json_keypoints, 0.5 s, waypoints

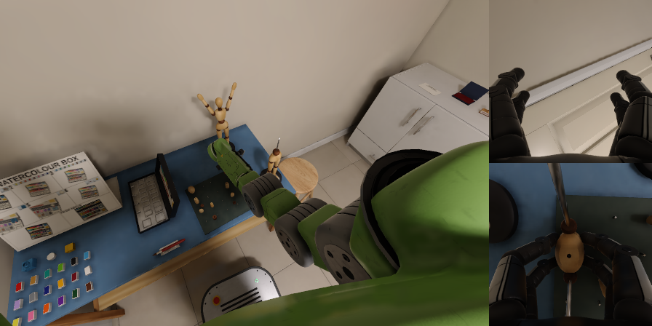R 619 -174 787, 18 -21 -96, -97 -22 -13, 25, tips 19 -21 146, 18 20 145, -18 20 145, -18 -20 145. L 338 525 1796, 28 85 -46, -38 -34 -86, 125, tips 18 70 147, 18 -70 146, -18 -70 147, -18 70 147. Base. Head -23 56. Camera 100 -26 1641, 52 -22 -83, -39 -92 0
{"right": {"points": [597.9, -149.3, 902.0, 640.8, -169.1, 789.4, 597.5, -178.9, 783.6], "thumb": [18.6, -20.9, 145.5], "index": [18.4, 19.8, 145.1], "middle": [-18.4, 19.7, 145.1], "ring": [-18.4, -20.4, 145.2]}, "left": {"points": [305.3, 422.9, 1850.7, 311.0, 500.0, 1733.8, 366.0, 549.0, 1858.3], "thumb": [18.3, 70.3, 146.8], "index": [18.4, -70.3, 146.4], "middle": [-18.4, -70.2, 146.9], "ring": [-18.4, 70.1, 146.9]}, "base": [0.0, 0.0, 0.000], "head": [-0.397, 0.974]}

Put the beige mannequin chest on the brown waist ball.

{"right": {"points": [590.5, -155.5, 947.6, 626.1, -176.8, 834.1, 597.3, -183.4, 830.2], "thumb": [18.7, -10.2, 141.5], "index": [18.4, 3.9, 139.2], "middle": [-18.4, 3.8, 139.2], "ring": [-18.4, -3.7, 139.4]}, "left": {"points": [305.4, 422.8, 1850.7, 311.2, 500.0, 1734.0, 366.0, 548.9, 1858.2], "middle": [-18.4, -70.1, 147.0]}}
